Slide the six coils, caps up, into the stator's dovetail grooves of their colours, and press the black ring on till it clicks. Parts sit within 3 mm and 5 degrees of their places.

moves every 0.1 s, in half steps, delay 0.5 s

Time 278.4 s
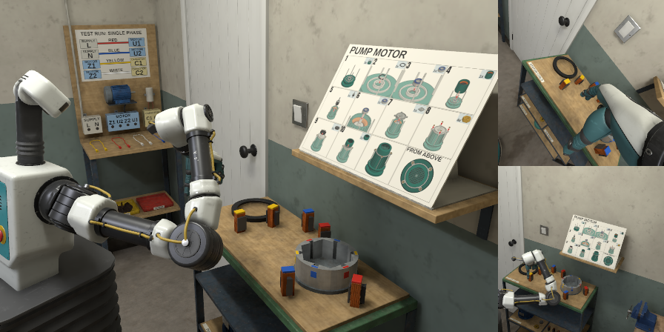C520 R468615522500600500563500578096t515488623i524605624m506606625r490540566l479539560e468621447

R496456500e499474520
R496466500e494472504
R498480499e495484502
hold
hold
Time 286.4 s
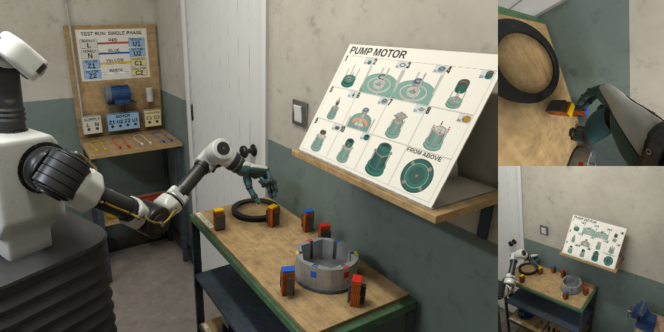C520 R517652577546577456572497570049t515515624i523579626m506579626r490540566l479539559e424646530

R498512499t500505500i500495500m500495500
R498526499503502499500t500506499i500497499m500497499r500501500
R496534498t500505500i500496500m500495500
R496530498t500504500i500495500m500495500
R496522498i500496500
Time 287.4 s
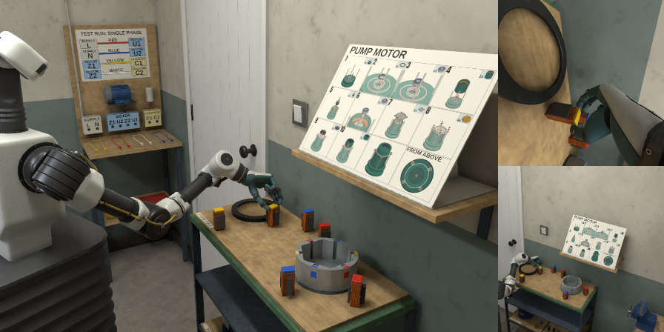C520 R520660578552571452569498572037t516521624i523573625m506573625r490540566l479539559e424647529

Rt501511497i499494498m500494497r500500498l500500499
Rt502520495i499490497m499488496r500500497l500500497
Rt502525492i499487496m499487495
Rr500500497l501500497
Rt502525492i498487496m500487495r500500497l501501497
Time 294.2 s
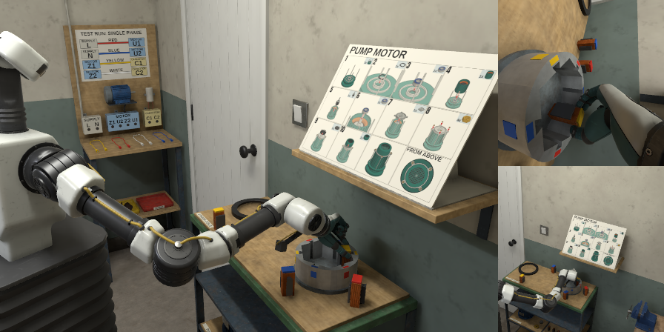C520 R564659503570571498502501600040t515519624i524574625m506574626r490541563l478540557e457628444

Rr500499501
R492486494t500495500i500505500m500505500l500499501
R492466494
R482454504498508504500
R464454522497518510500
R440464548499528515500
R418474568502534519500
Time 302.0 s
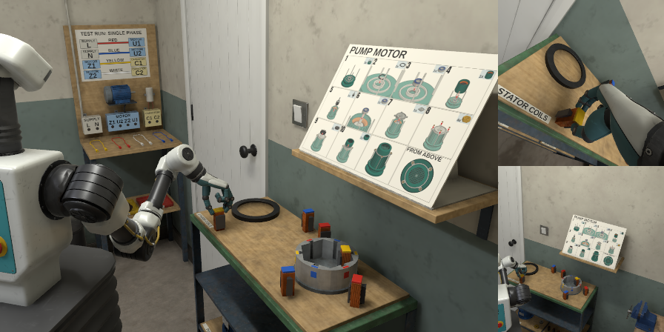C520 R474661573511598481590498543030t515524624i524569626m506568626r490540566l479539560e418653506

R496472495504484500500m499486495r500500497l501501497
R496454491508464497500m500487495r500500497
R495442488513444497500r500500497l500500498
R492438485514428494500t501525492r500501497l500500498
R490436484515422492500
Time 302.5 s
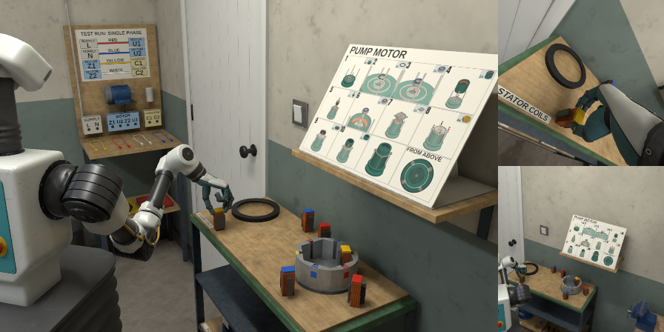C520 R474661573511598481590498543026t516526624i523567625m506567625r490540563l479539557e418653506

R488440485513422488500i499488497r500501498l500501498
R487442482510422485500
R484448483508428484500
R484456483506438485500r500501499l500501499
R488470489504458488500
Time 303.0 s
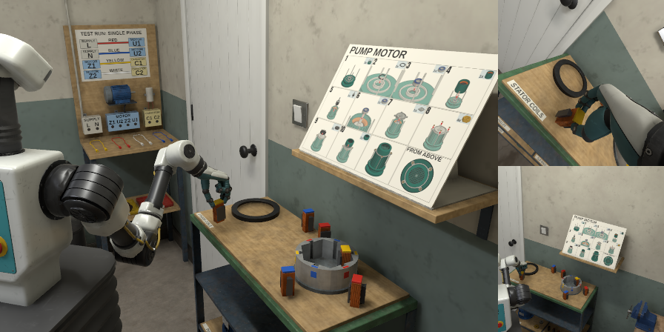C520 R474649571518598496566491575026t515525624i523566625m506566625r490540559l479540553e421657502

R492484494501478494500
Rr499501499
hold
hold
B500498498
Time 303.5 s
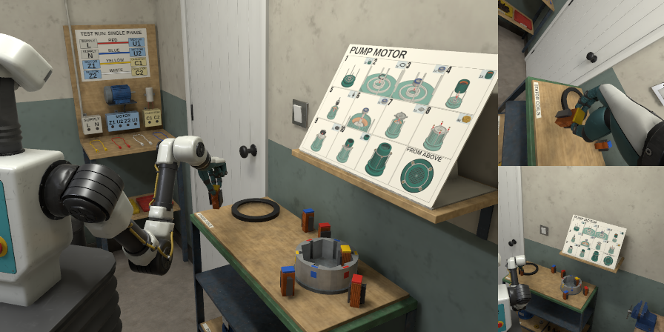C520 R472638569526595515516481597026t515525624i524566625m506566625r490541557l478541552e432659497

B498493495
R496496498 B495485491
R501496494502500501500 B492478487
B490470482
B488464478
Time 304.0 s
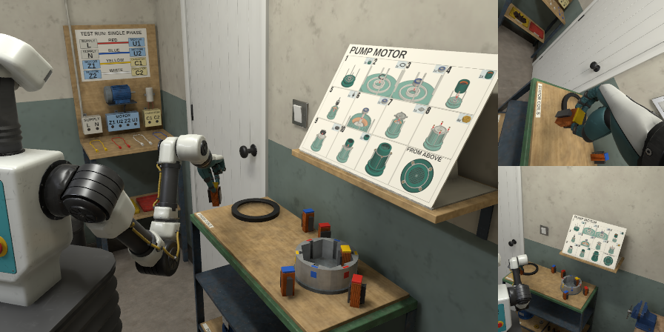C520 R471636568527595518505480598026t515525624i524566625m506566625r490542556l478542551e436659496

B486460475
B485457473
B484456472
B483455472
B484456473
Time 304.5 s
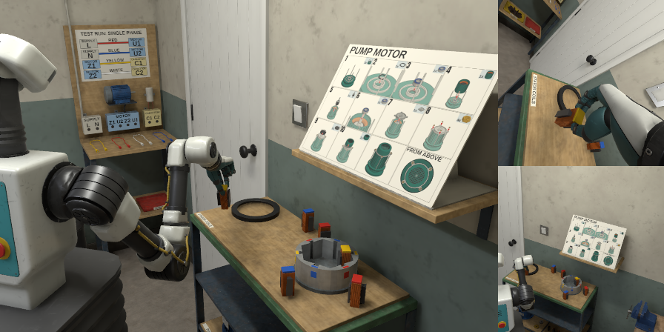C520 R482636560528595517509480598026t515525624i524566625m506566625r490542556l478542551e447659487

B485458474
B486462476
B488467479
B490473483
B492480488
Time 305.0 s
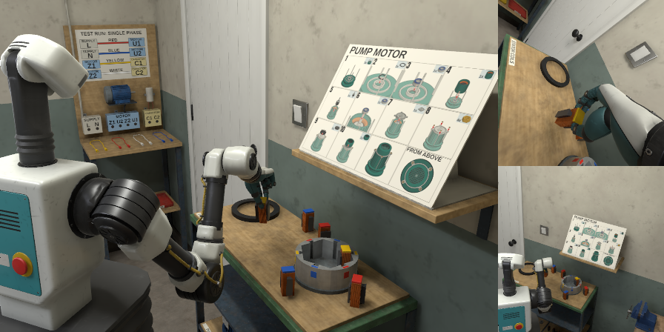C520 R512637534529595514519480596026t515525624i524566625m506566625r490542556l478542551e469659465

B495487492
hold
hold
hold
hold
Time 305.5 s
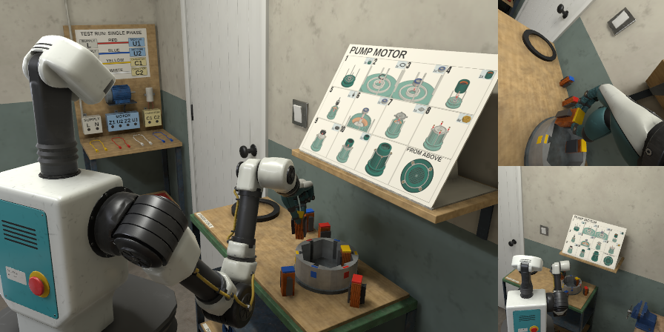C520 R535636510530595512527480594026t515525624i524566625m506566625r490542556l478542551e486659446

Rm499489496
hold
hold
hold
hold
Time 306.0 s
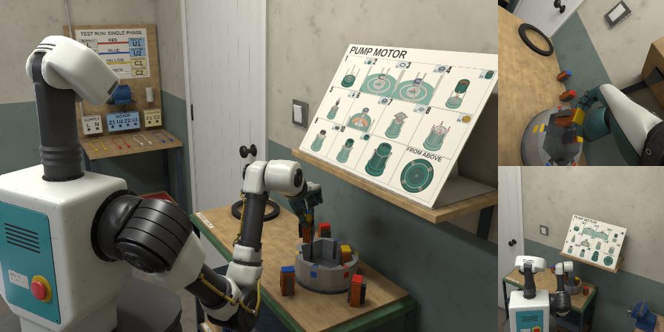C520 R537636507530595511528480594026t515525624i524566625m506566625r490542556l478542551e488659442

R499500493487480504500
R503508490473462509500
R506522488470460510500
R503532490478472509500
R498524495488484505500
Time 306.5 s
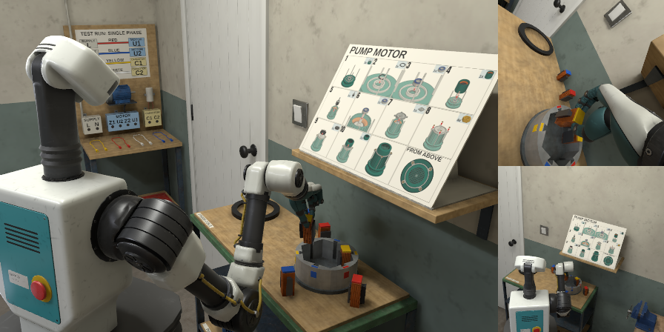C520 R538636506530595511528480594026t515525624i524567625m506567625r490542556l478542551e489659442

hold
hold
hold
hold
hold
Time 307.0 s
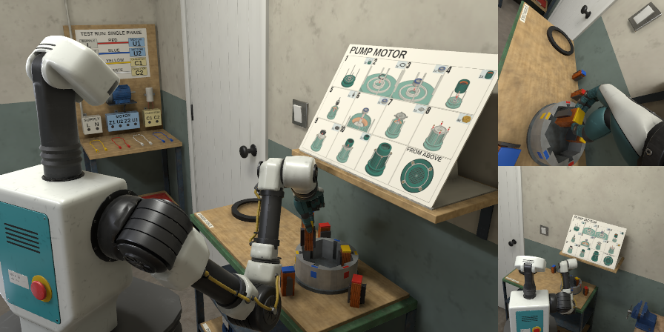C520 R539641504523597501507497600026t515525624i524567625m506567625r490542556l478542551e499655438

hold
R497494496
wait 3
R495500497
R495506497
R495510497500498500500
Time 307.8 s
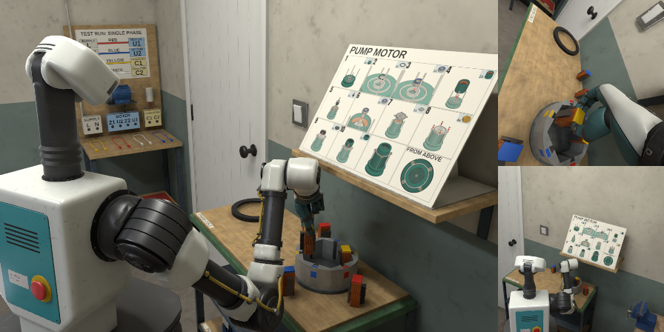C520 R539642504522598500504499600026t515525624i524567625m506567625r490542556l478542551e500655437

R497510496
R497506496
R497502496
R496502498
R496502498
hold
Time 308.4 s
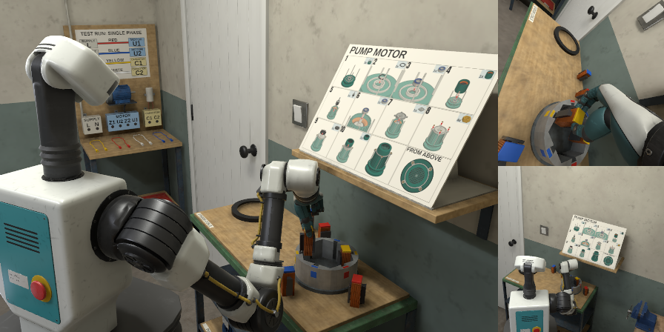C520 R539644504522598500503499600026t515525624i524567625m506567625r490542556l478542551e500656436

R496498498
hold
hold
R496510498
R497524496
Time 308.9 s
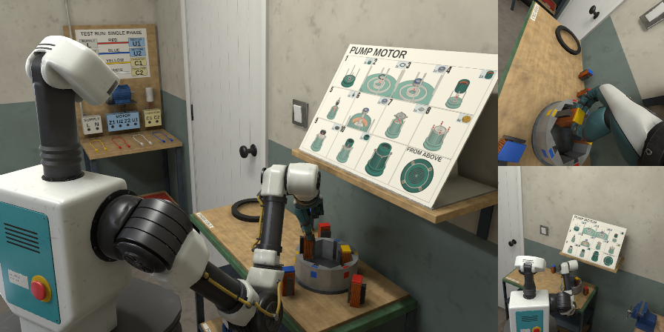C520 R539646504522598500503499600026t515525624i524567625m506567625r490542556l478542551e499657435

R497538496
R497538496t501525492
R496536498
R496528498
R496518498
R496512498t500519495i499491498m500491497
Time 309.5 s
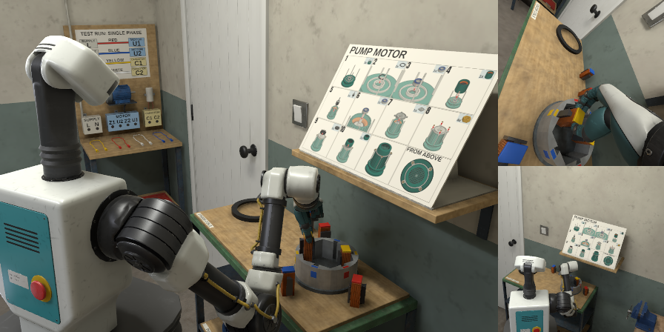C520 R539649504522598500503499600026t515525624i524567625m506567625r490542556l478542551e498659433

R496506498t500507498i500497499m500497499
Rt500499500i500501500m500501500
Rt500497500i500503500m500503500
Rt500495500i500505500m500505500
Rt500495500i500506500m500507500r500500503l501498502
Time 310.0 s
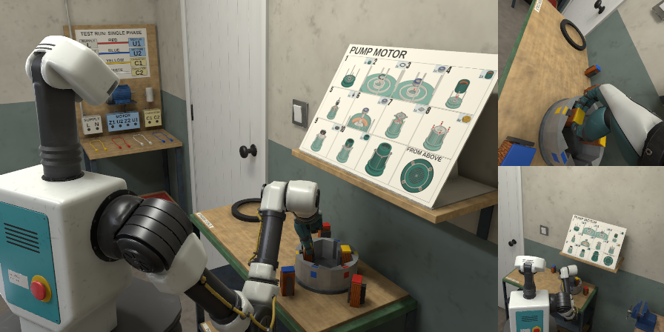C520 R539657504522598500503499600026t515525624i524567625m506567625r490542556l478542551e496662429

Rt500497500m500504500r500499504l501497503
Ri500502500r500498507l501498506
R498488499500502500500t500496500i500505500m500505500r500500504
R498468499i500505500r500500504
R503456508504516502500r500500502l500500503
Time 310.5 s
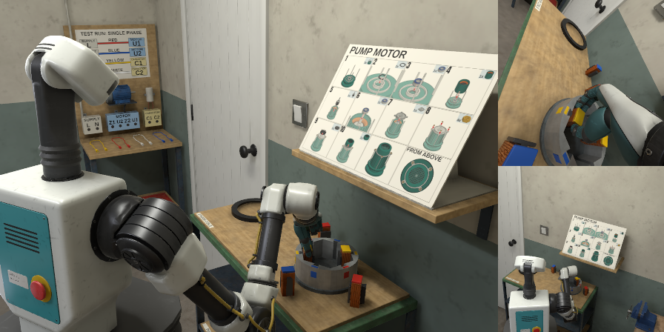C520 R539658504522598500503499600035t515521624i524571625m506571626r490542556l478542551e495662429

R511458523507536504500r500500502l500500502
R519472546510556507500r500500502
R527484566512568506500r500499501
R532496577515574506500r500499501
R535506581516578504500
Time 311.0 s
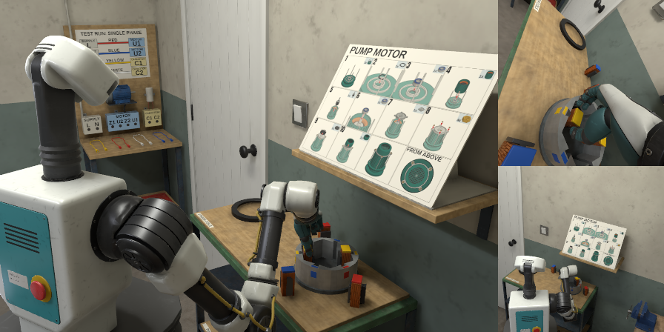C520 R539656504522598500504499600046t514516624i524577626m506578626r490541563l479539557e496661430

R535512581515576501500
R533516580516576499500
R532514577514574498500
R531506567513568502500
R529498558510562503500
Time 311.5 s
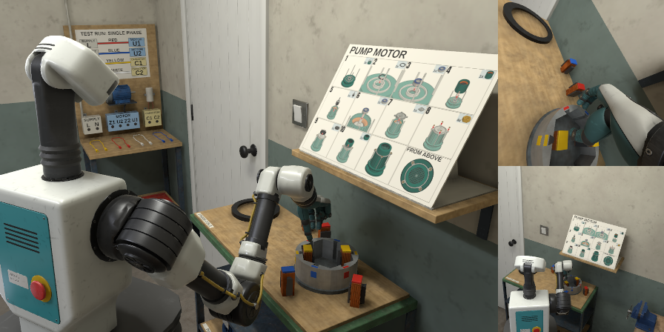C520 R545650518516599500553491584049t514515624i524579626m506579626r490540566l478539559e485654451

R525494544508556506500
R517494529505542507500
R508494511502524505500
hold
hold
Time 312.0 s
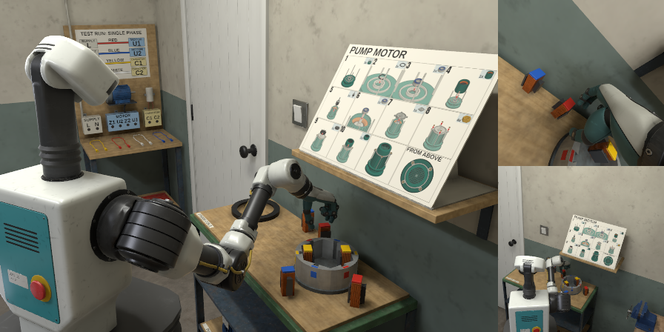C520 R554653537514599502592487537049t514515624i524579626m506579626r490540566l478539559e483640466

hold
R494514495501498498500t501504500i500496500m500496500
R494528495i500498500m500498499
R494536495t501512498i499494499m500494498r500500498l501500499
R496530495501500498500t500504500i500494500m500495500r500500501l500500501
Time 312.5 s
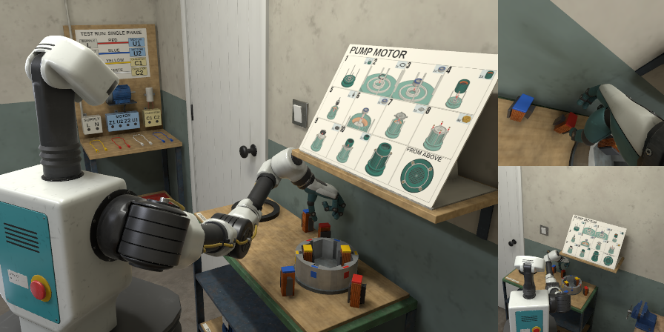C520 R558652542510600501599490513049t514515624i524579626m506579626r490540566l478539559e485630471

R496520495t500503500i500495500r500500501
R495510497t500501501i500496500m500497501l500500501
R495504497i500495500m500495500
Rt500503500i500495500m500495500
Rt500504500i500501500m500495500
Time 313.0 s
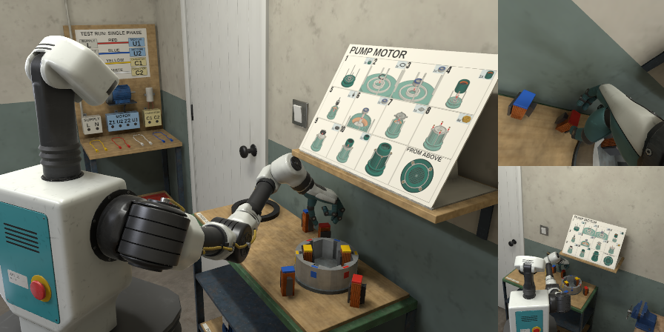C520 R557658542510599501598490514037t515522624i523574625m506575624r490540565l479539559e484634470

Rt500506499i500498499m500498499r500500499
Rt501515496i499493498m500494497r500500497l501500498
Rt502523492i499487496m500489495l501500497
Rt502524492i498486496m500488495r500500497
Rm500487495r500500497l501500497
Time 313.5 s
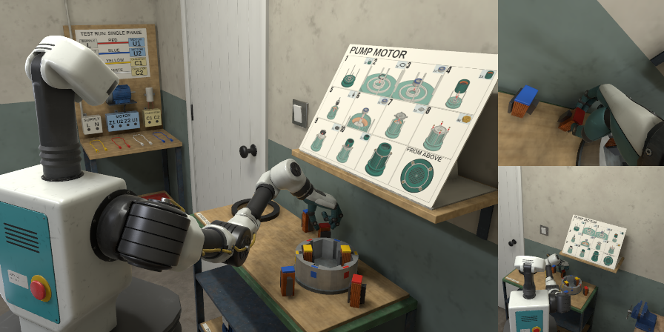C520 R557660542511599502598489514030t515524624i524569626m506569626r490540566l478539560e484634470

Rr500500497
R494486495r500500497l501500498
R488466492m499488496r500500497l500500498
R475440483499498497500
R456416473498498495500t502524492i499487497r500501497l500500498
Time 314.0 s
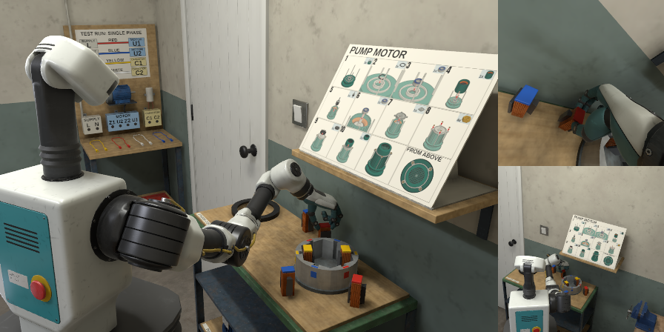C520 R557661542511599502598489514026t516527624i524568625m506568625r490540563l479539557e484634470

R440410456496496494500
R435414442499492493500
R445432427502482496500r500501499l500501499
R466454417503472499500
R491476412503464504500
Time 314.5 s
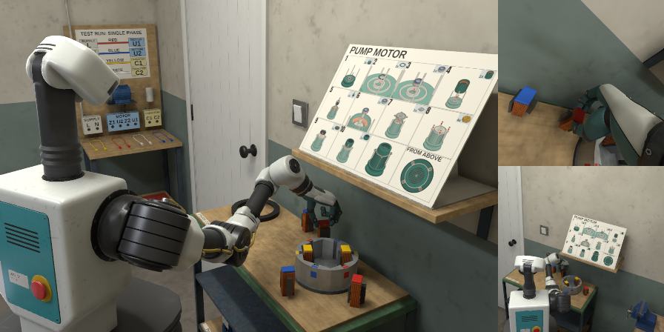C520 R556656541511599502598489514026t516526624i523568625m506568625r490540559l479539554e483635470

R511496418499460506500r499501499l500501499
R517510437497464505500
R510518463496476503500
R499516484
R494506495499496502500
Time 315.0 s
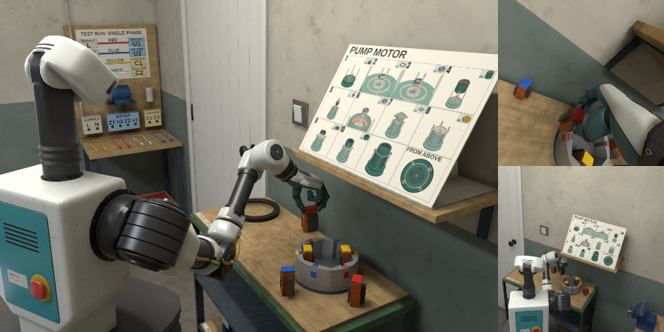C520 R543638525514599504595485528026t516526624i524568625m506568625r490541557l478540552e476646464

hold
R496494498500500500500
hold
hold
R498502499502502501500
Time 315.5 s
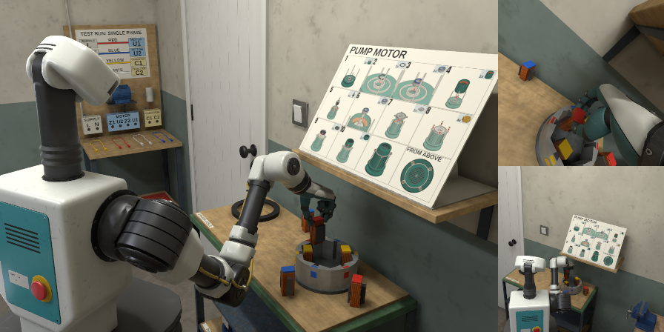C520 R546642514510599506587489547026t516526624i524568625m506568625r490542556l478541551e482652455

R498508499501502503500
R498510499501502503500
R496508498
R496506498
R496504498
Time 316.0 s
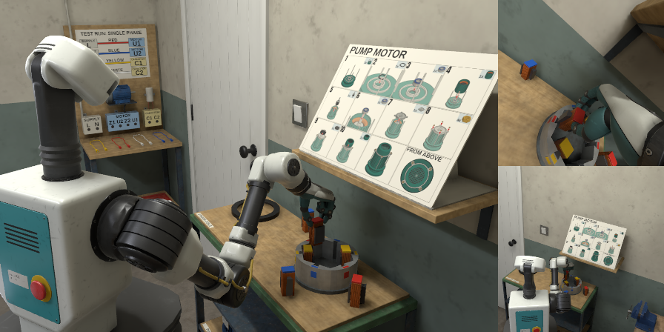C520 R546642514509599506587489547026t516526624i524568625m506568625r490542556l478541551e483652455

R496502498
R496502498
R496500498
hold
hold
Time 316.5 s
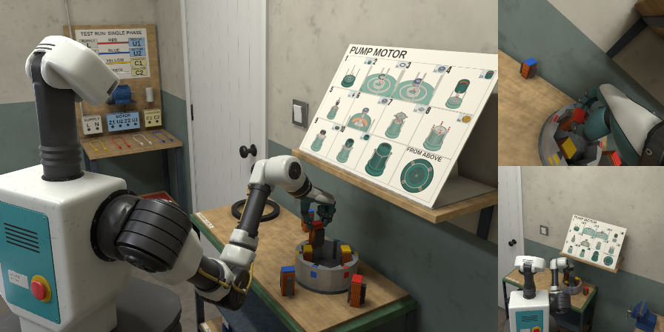C520 R546645514508600506588490546026t516526624i524568625m506568625r490542556l478541551e482653454

R496496498498500499500
R496494500496500498500
R496494500
R496496500499500497500
R496498498
R496500498
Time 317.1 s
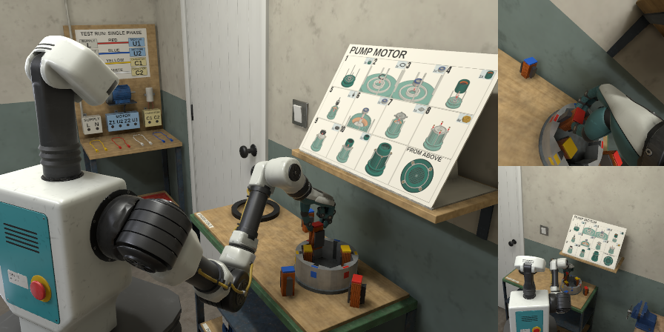C520 R546646514508600506588490546026t515526624i524568625m506568625r490542556l478541551e482654454

hold
R496500498
hold
hold
R496496500498502499500
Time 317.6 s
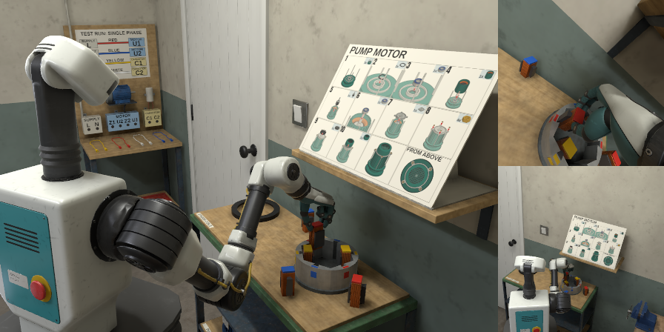C520 R546646514509599505588490546026t515526624i524568625m506568625r490542556l478541551e482653454

R496494500496502498500
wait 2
R496498498
R496500498
hold
R496500498498500499500
hold
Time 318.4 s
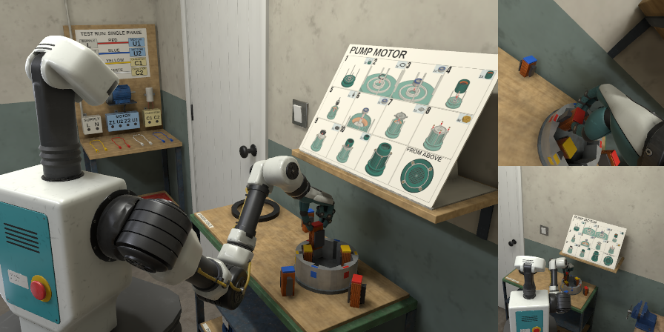C520 R546645515510599503588490546026t515526624i524568625m506568625r490542556l478541551e481653455

hold
R496496500499498497500
R496494500497498496500
hold
hold
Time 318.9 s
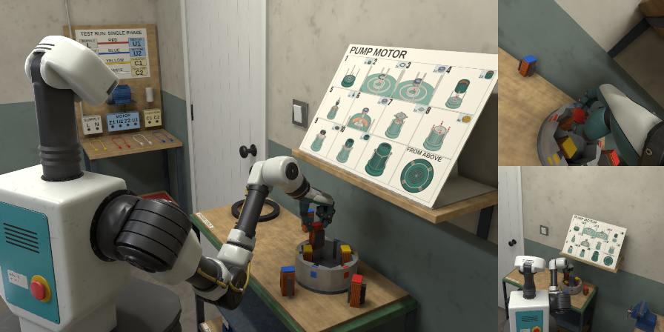C520 R546646514510599503588490546026t515526624i524568625m506568625r490542556l478541551e481653455

R497498496
R497500496
hold
hold
R497500501
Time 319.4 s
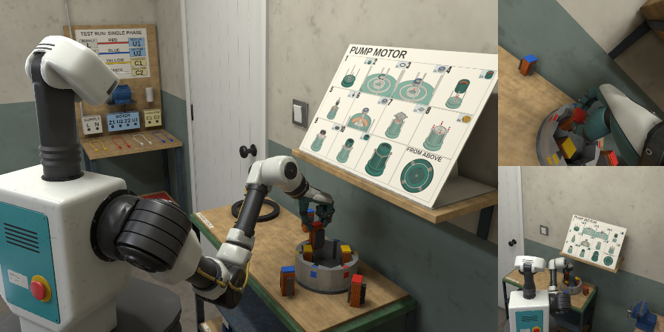C520 R546645515512599501588489547026t515526624i524568625m506568625r490542556l478541551e480653456

hold
hold
R496498498501500503500
R496496498504502506500
R498496499t504524492r500501499l500501500
hold
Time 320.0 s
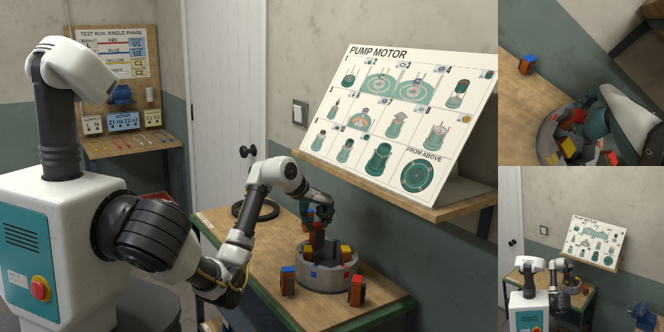C520 R546646514512599502588489547026t515526624i524568625m506568625r490542556l478541551e480653455

R496500498
R496502498
hold
hold
R496498500500496500500
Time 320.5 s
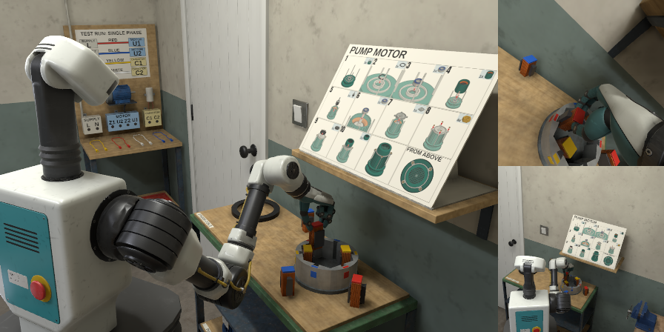C520 R546645514509600503588491546026t515526624i524568625m506568625r490542556l478541551e482653455

R496494500498494499500
hold
R496496498499498497500
R496498498
R496502498
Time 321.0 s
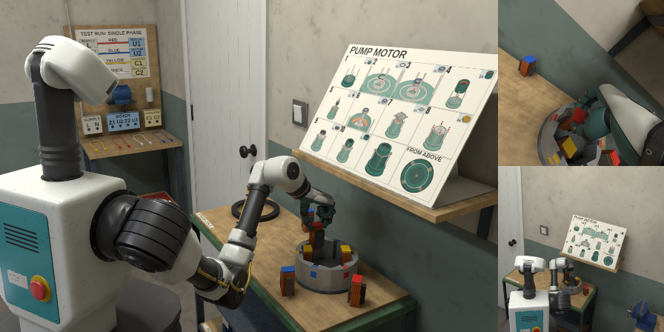C520 R546646514509600503588491546026t516526624i524568625m506567625r490543556l478542551e482653455

hold
Rt501524492m499489496
hold
R496500498
hold
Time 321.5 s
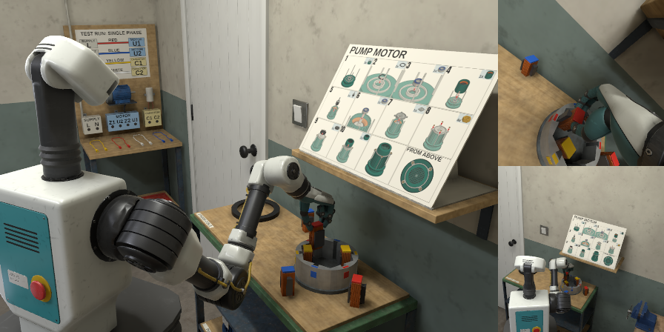C520 R546645514510599503587490548026t517526624i524568625m506567625r490543556l478542551e482653455

R496498498499498502500
R496496498
R496494500
R498494499500500500500
R496494498
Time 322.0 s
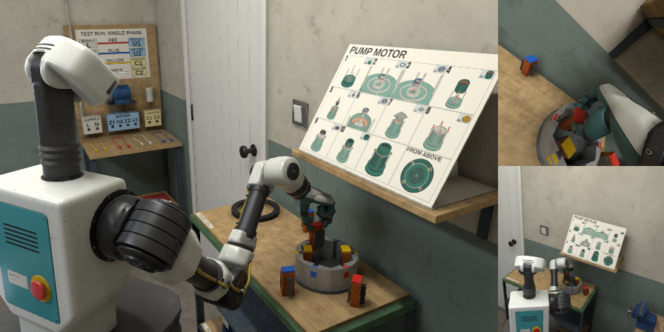C520 R546646514510599503587490548026t515526624i524568625m506568625r490543556l478542551e482653455

R497498496
R496500498
hold
hold
hold
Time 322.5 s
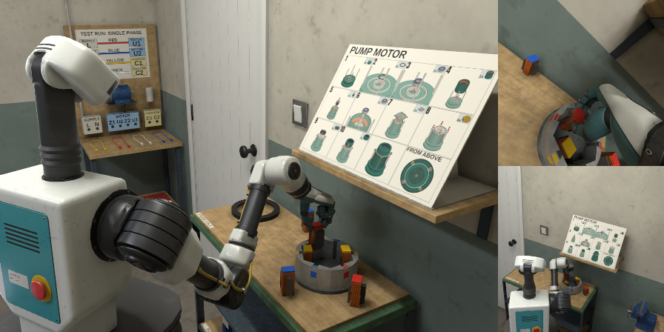C520 R546646515508600502587492549026t515526624i524568625m505568625r490543556l478542551e482653455

R496508498
R496524498
R496536498
R496538498
R496534498
R496528498
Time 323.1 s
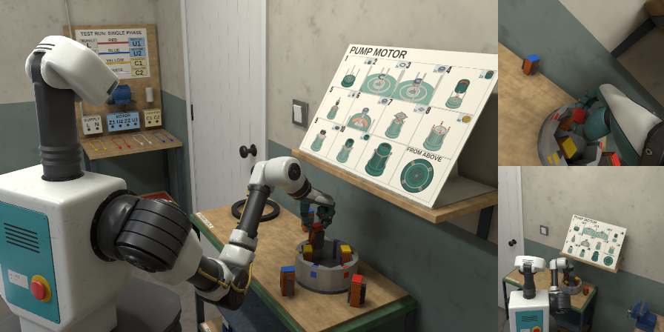C520 R546646515508600503587491549026t515526624i524568625m505568625r490543556l478542551e482653454

R496518498
R496510498t501518495i499490497m500492497
R496504498t500506499i500497499m500497499
R496502498t500499500i500501500m500501500
Rt500497500i500503500m500503500
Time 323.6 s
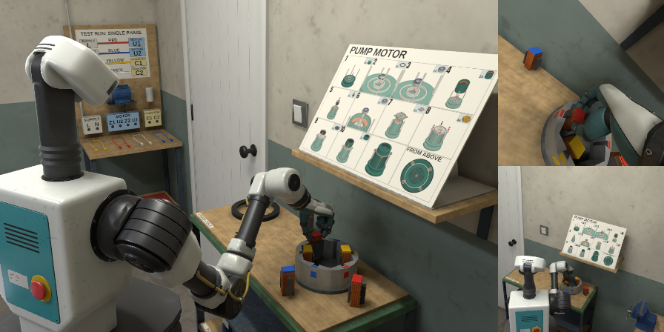C520 R546655515508600503587491549026t515526624i524568625m505568625r490543556l478542551e480658450

Rt500496500i500505500m500505500
Rt500495500i500506500m500506500r500498504l501498503
Ri500503500m500503500r500499503l500499503
Rt500498500r500498507l500499504
R497488496t500495500i500505500m501505500r500499504l500499502
